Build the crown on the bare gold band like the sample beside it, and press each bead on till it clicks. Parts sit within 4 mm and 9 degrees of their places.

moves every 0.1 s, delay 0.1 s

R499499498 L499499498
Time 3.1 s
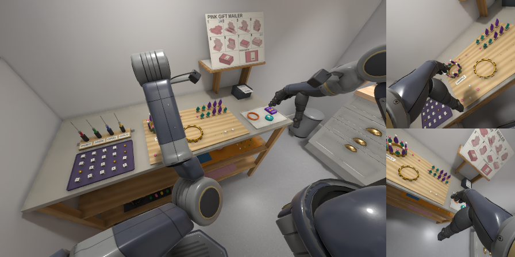C545 R575576340500600500477500597096t515488623i521606624m504606625r487607622l472604602e619573267 L473584352500600500522500403096t515512623i521394624m504394625r487393622l472396602e499586276

B500498502
B501492508
L500500499 B502483516
B502474524
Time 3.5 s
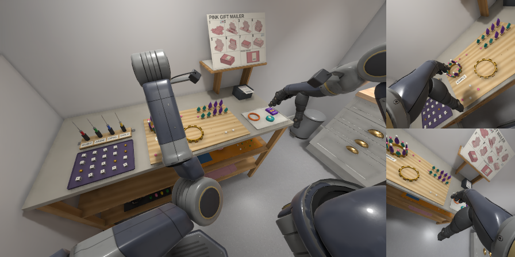C545 R576575340500600500477500597096t515488623i521606624m504606625r487607622l472604602e619573266 L473584352500600500522500403096t515512623i521394624m504394625r487393622l472396602e499586276

R503501501 B503466531
B504459538
B505454544
B506450548
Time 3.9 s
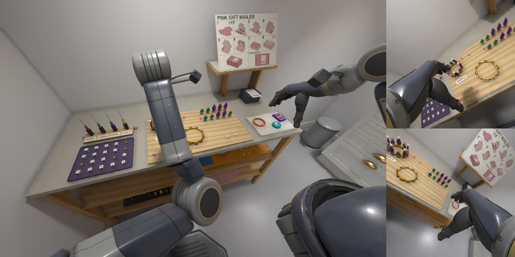C545 R576576340500600500477500597096t515488623i521606624m504606625r487607622l472604602e617573264 L473584352500600500522500403096t515512623i521394624m504394625r487393622l472396602e498586276

B507446551
B507443553
B507442555
B507443555
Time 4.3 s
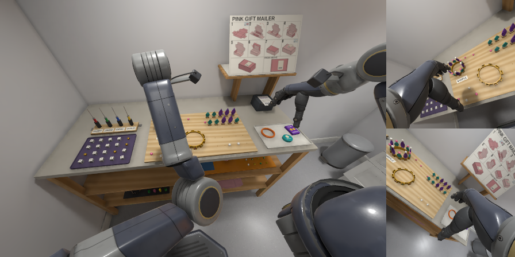C545 R576576340500600500477500597096t515488623i521606624m504606625r487607622l472604602e616573264 L473584352500600500522500403096t515512623i521394624m504394625r487393622l472396602e497586275

B507444553
B507446551
B506450547
B505456543
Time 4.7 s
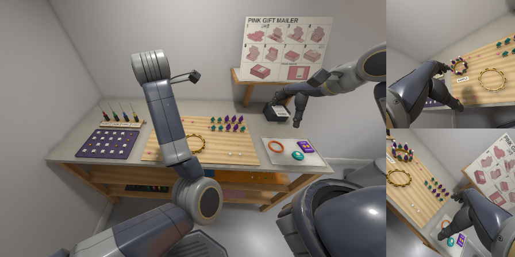C545 R575576340500600500477500597096t515488623i521606624m504606625r487607622l472604602e616573264 L473584352500600500522500403096t515512623i521394624m504394625r487393622l472396602e497586276

B504462537
B503468530
B502475523
B502484515
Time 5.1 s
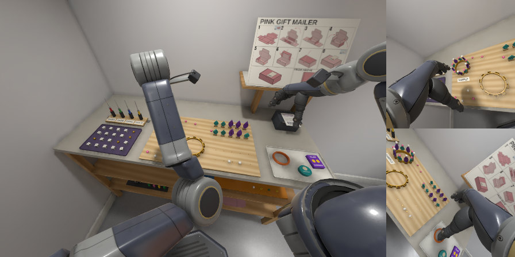C545 R575576340500600499477500597096t515488623i521606624m504606625r487607622l472604602e617573265 L472584351500600500522500403096t515512623i521394624m504394625r487393622l472396602e497586276

B501493507
hold
hold
hold
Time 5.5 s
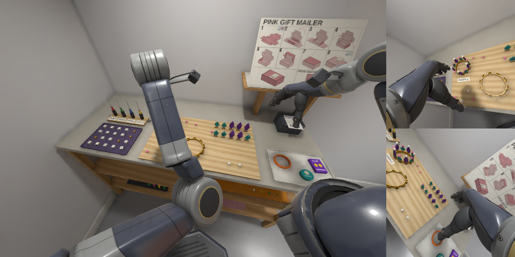C545 R575576340500600500477500597096t515488623i521606624m504606625r487607622l472604602e618573267 L472584351500600500522500403096t515512623i521394624m504394625r487393622l472396602e499586276

hold
hold
hold
hold
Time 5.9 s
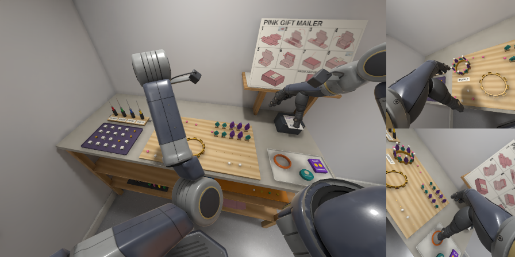C545 R576576340500600500477500597096t515488623i521606624m504606625r487607622l472604602e618573267 L473584352500600500522500403096t515512623i521394624m504394625r487393622l472396602e499586276

hold
hold
Rr500497501
Ri501500500m501500500r500476499l501488505
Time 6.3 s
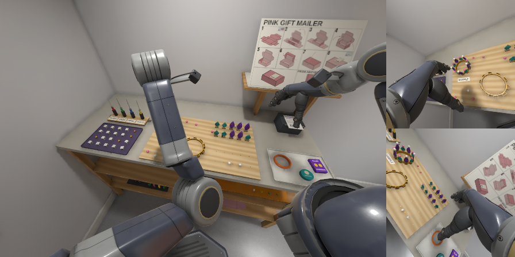C545 R575576340500600500477500597096t515488623i521606624m504606625r487607622l472604602e619573267 L473584352500600500522500403096t515512623i521394624m504394625r487393622l472396602e499586276

Ri502500500m502500500r501442481l504457504
Rr502439455l507437481
Ri502500500r503461449l506449456
Rr502489464l503476457
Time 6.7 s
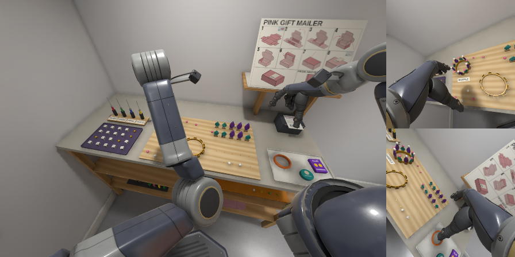C545 R575576340500600500477500597096t515488623i523605624m506606625r489544592l477549597e619573267 L473584352500600500522500403096t515512623i521394624m504394625r487393622l472396602e499586276

Rl500498474
Rr500500495l500501494
R498500500t500505501i500491501m500494500r500500497l500501496
R495501502500501500500t500512501i500485501m500488500r500500498 L495499500500499500500
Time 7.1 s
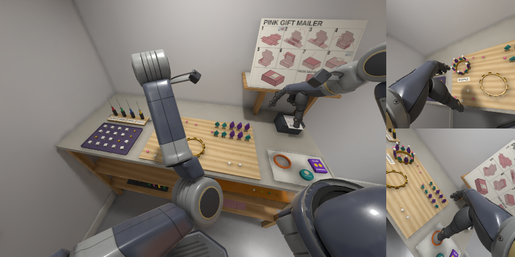C545 R575576340500600500477500597096t515488623i524605624m506606625r490540567l478538562e619573267 L473584352500600500522500403096t515512623i521394624m504394625r487393622l472396602e499586276

R491503506500502500500i500486500m500488500 L488499501500497500500
R486508510500504500500t500513500i500489500m500488500 L480500502500496500500
R482514513500505500500t500513500i500488500m500488500l501500500 L473500504500494500500
R479520516501505500500t500514500i500487500m500488500 L466500504500492500500
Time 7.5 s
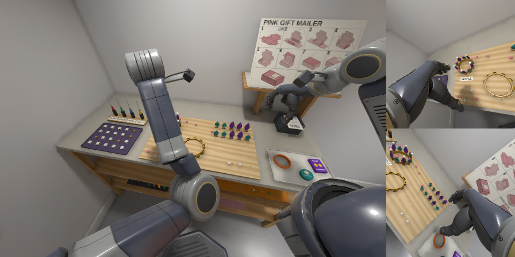C545 R571579344499600499482501598072t515502624i524588625m506591625r490540566l478539560e618573270 L467584353500600500527500404096t515512623i521394624m504394625r487393622l472396602e497586278

R478523519501506500500t500513500i500488500m501488500 L460499504500491500500
R477525519500506500500t500511500i500495500m501488500e493503520 L454499503501490500500e485496516
R476526519500506499500t500509500i500495500m500495500e492502521 L449500501501488500500e483495517
R476526519501507499500t500502500m500495500e491505523 L445499498500487500500e479497518
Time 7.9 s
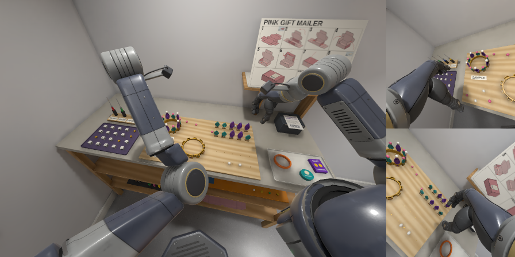C545 R562590353500600499490501600043t515518624i524575625m507576625r490540566l479539560e616575278 L449584355500600500541500409096t515512623i521394624m504394625r487393622l472396602e491585284

R476526519501507500500t500502500m500497500e489507523 L442499496500487500500e477496519
R476527519501506500500t500506499i499496499m500495499l500500499e488508523 L440499493500487500500e476496518
R477527519501506500500t500499500i500499500m500499500l500500499 L440500489500486500500e474496517
R477527518500506500500t500508499i500496500m500496499 L440500486500486501500e472497516
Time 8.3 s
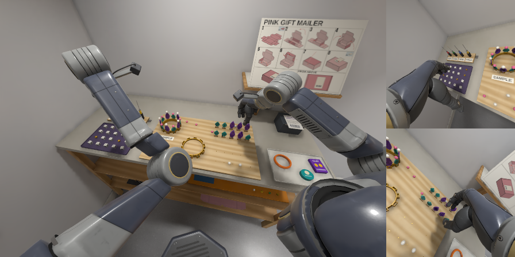C545 R552602362500600500500500600033t515523624i523571625m506572625r490540566l479539559e611577288 L424584353500600499558499419096t515512623i521394624m504394625r487393622l472396602e482583293

R477527518500506500500t500498500i500502500m500501500l500500501 L441499483500486501500e471496515
R477527518501506500500i500502500l500500501 L443499481500486500500e472496513
R478527518501506500500 L446499479501486500500e473497511
R478528518501506500500 L450500477500487500500e472497510
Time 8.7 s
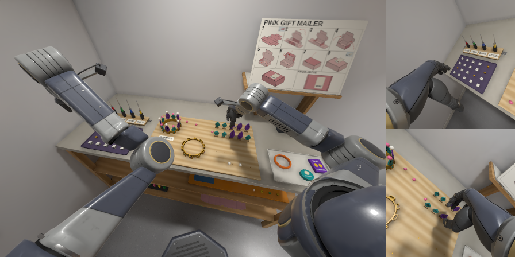C545 R542615370500600500509500600035t515522624i523572625m506572625r490540566l479539560e604581298 L398584346500600499574499433096t515512623i521394624m504394625r487393622l472396602e470581299

R479528517500506500500 L455500476500489500500e474498508
R481525515500505500500 L460500477500490501500e477498506
R484522513501504500500 L465499478500491501500
R488519509501503500500 L472499481500492500500
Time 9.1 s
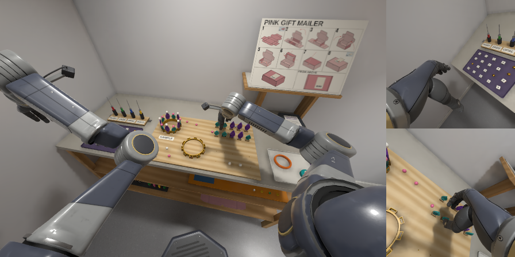C545 R534626378500600499518501598036t515521624i524572625m506572625r490540566l479539560e595585307 L380584337500600500585500447096t515512623i521394624m504394625r487393622l472396602e459580303

R493517505 L478499484500494500500
R497519502500501500500 L485500488500496500500
R499518500 L491500492500497501500
R500511499
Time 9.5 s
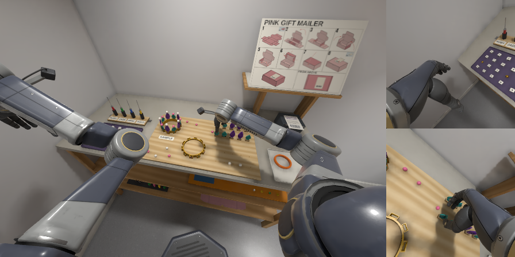C545 R531635381500600499520501598036t515521624i524572625m506572625r490540566l479539560e591590309 L371584331501600500589499454096t515512623i521394624m504394625r487393622l472396602e452579304

hold
L500499499
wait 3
R500498498 L500499498
hold
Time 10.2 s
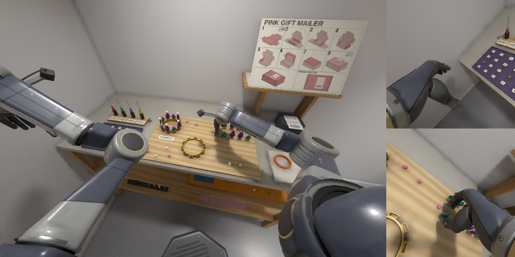C545 R531637381500600500520500598036t515521624i524572625m506572625r490540566l479539560e591591309 L370584331500600499589500455096t515512623i521394624m504394625r487393622l472396602e452579304

hold
hold
R501504498t500504500i500496500m500496500
R502510498e500502499
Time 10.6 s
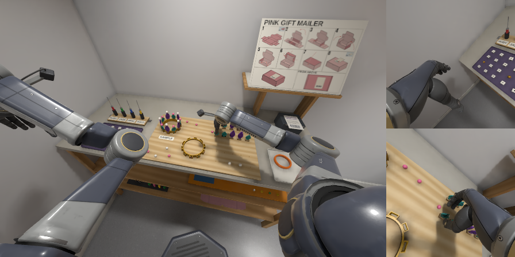C545 R531637380500600500520500598036t515521624i524572625m506572625r490540566l479539560e591591308 L370584331500600499589500454096t515512623i521394624m504394625r487393622l472396602e452579304

R501511498i500496500m500496500
R501509499t500503500i500496500m500496500
Ri500496500m500496500
Rt500503500i500496500m500496500
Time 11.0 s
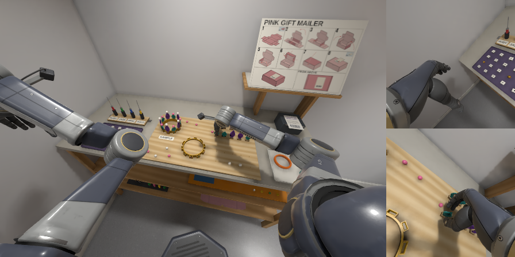C545 R532641380500600500520501598026t515526624i524567625m506567625r490540566l479539560e591593307 L370584331500600499589500454096t515512623i521394624m504394625r487393622l472396602e452579304

Ri500496500m500496500
Rt500503500i500496500m500496500
Rt500503500i500496500m500496500
Rt500503500i500495500m500496500
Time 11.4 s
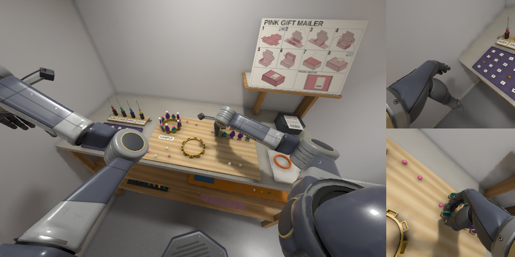C545 R532641380500600500520500598018t515529624i524562625m506562625r490540566l479539560e591593307 L370584331500600499589500454096t515512623i521394624m504394625r487393622l472396602e452579304

Rt500503500i500495500m500496500
Rt500503500i500495500m500496500
Rt500503500i500495500m500496500
Rt499503500i500495500m500495500
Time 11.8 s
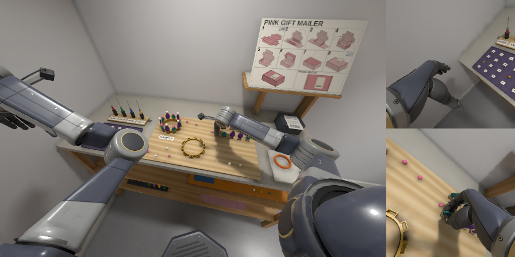C545 R532641380500600500520500598009t516532624i524556625m506557625r490540566l479539560e591593307 L370584331500600499589500454096t515512623i521394624m504394625r487393622l472396602e452579304

Rt499503500i500495500m500495500
R499498499t500504500m500495500
R499489499
R498480497501501500500i499498499m500499499
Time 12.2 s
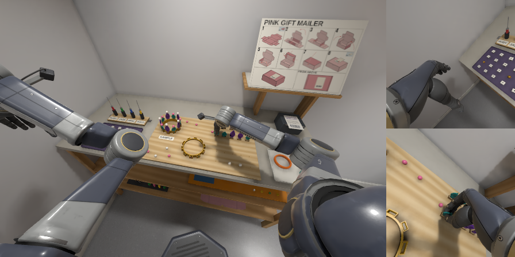C545 R532641380500600500520501598002t515535624i524552626m507552626r490540566l479539560e591593307 L370584331500600499589500454096t515512623i521394624m504394625r487393622l472396602e452579304

R490480491501504500500t501509497i498495498m499497498r500500498l500500498
R479485483501509500500t501515495i498492497m499494496r500500497l501500497e485495514
R464489473501515500500t502516494i498492497m499493496e471497522
R452492465501521500500t502516494i498491496m499492496r500500497l501501497e455502527
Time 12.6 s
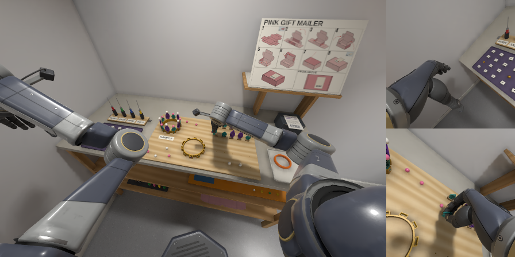C545 R525633375500600501530499595000t515537624i523551625m506552625r490540564l479539558e588590311 L370584331500600499589500455096t515512623i521394624m504394625r487393622l472396602e452579304

R445495460502524500500r500500497e441506528
R444497458502524499500l500500498e432506524
R445500458501523499500r500500497l500500498e430489523
R448503461501522500500e433464522
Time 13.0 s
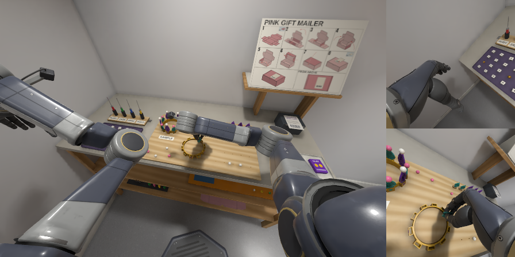C545 R502631359501600504560497580000t515537624i524551625m505551625r490540561l479540555e566592322 L371584331500600499589500455096t515512623i521394624m504394625r487393622l472396602e452579304

R461506470502518500500r500501497l500501498e446464514 L500499498
R475507480501512500500e461479505
R488505489500506500500e480491501
Rt501515495r499501498l500501498
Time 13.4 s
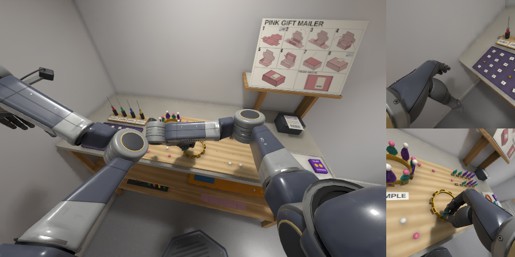C545 R487634348503600506577494564000t515537624i524550625m505551625r490541558l479541553e543580328 L371584331500600499589500455096t515512623i521394624m504394625r487393622l472396602e452579304

R501500499
hold
Rr500502499
hold
R500500499
hold
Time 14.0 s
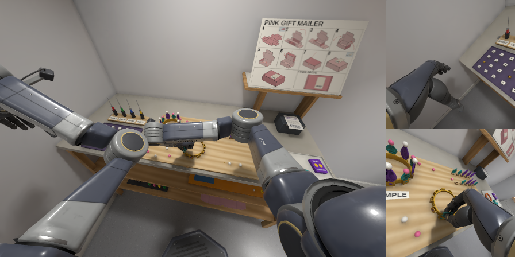C545 R487634347503600506577494563000t514537624i524550625m505551625r490543556l478541551e541579328 L370584331500600499589500454096t515512623i521394624m504394625r487393622l472396602e452579304

hold
R501500499
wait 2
R501501499
R503502499500501501500e503497501
R504504500e504496501
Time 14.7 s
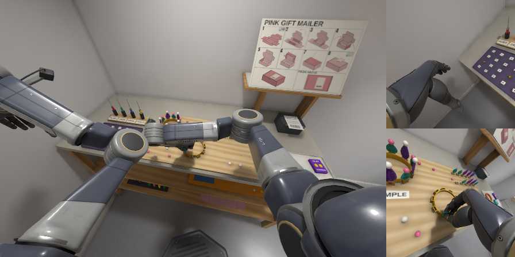C545 R487635347502600506577495563000t514537624i524550625m505551625r490543556l478541551e541580328 L370584331500600499589500454096t515512623i521394624m504394625r487393622l472396602e452579304

R503504500499501501500e502495501
R501505499e501495501
R501505499e500495501
R500505499e497497500
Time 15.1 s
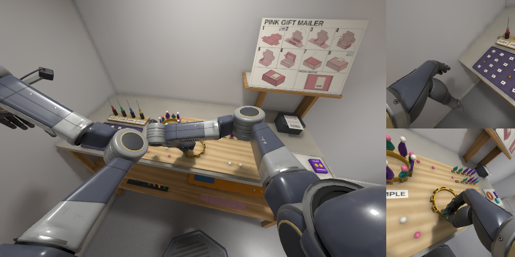C545 R488637347501600505578496562000t514537624i524550625m505551625r490543556l478541551e542577328 L370583331500600499589500454096t515512623i521394624m504394625r487393622l472396602e452579304

R500505499e497497500
R501505499e498494501
hold
hold
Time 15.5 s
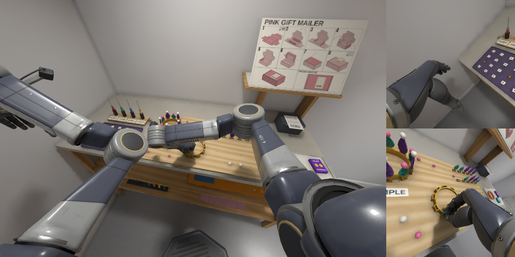C545 R488639348501600505578496562000t514537624i523550625m505551625r490543556l478541551e541575329 L370583331500600499589500454096t515512623i521394624m504394625r487393622l472396602e452579304

hold
hold
R500501499t500509497i499495498m500496498
R500502499t500501500i500499500m500499500e498496500
Rt500499500i500501500m500501500e497495500
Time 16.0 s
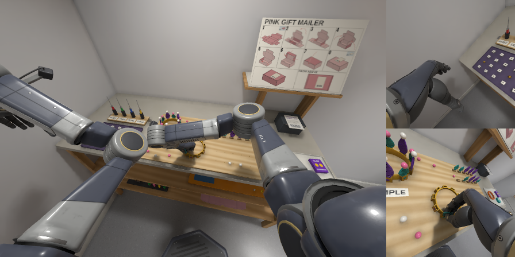C545 R488639347501600505578496562000t514537624i524550625m505551625r490543556l478541551e541575329 L370583331500600499589500455096t515512623i521394624m504394625r487393622l472396602e452579304

R501500499t500497500i500503500m500503500
R501495498t500497500i500504500m500504500e501493501
R501488499t500493500i500510500m500510500r500499502l500499501e498487501
R500480499t501493500i500512500m500511500r500498504l500499503e498480501
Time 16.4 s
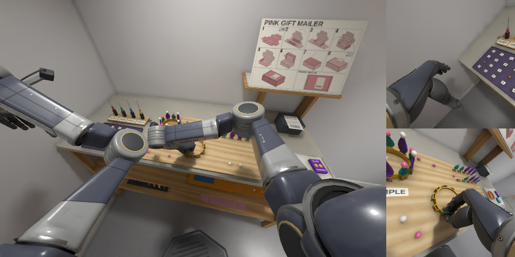C545 R488639347501600505578496562005t514534624i524553625m505554625r490543556l478541551e541572329 L370584331500600499589500454096t515512623i521394624m504394625r487393622l472396602e452579304

R501476499500499500500t501496500i500510500m501509500r500499503e500472501 Le499500500
R508476503500497500500r500499506l501499506e509467500
R518477509500494500500r500499505l500500504e521468499
R534483518499488500500i500501500r500500504l500500503e541475497
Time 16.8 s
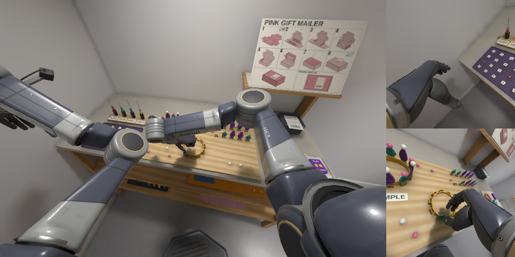C545 R489630348501600505577496564022t515528624i524565625m506565625r490541560l478540554e542561329 L371584331500600499589500454096t515512623i521394624m504394625r487393622l472396602e452579304

R547489525499484500500r500500502l500500502e558479492
R554495529499481500500r500500502e567488486
R556500530498480500500e566498481
R555504530499480500500e564499475
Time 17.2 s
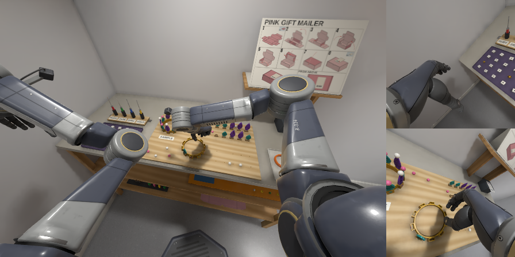C545 R507625358500600503561497579023t515528624i524566625m506565625r490541564l478540558e565552325 L370583331500600499589500454096t515512623i521394624m504394625r487393622l472396602e452579304

R554507529499480500500r500500501l501499501e557499471
R552509528499481499500e547501471
R549511526499483499500e537504474
R538513520500487499500e525507481
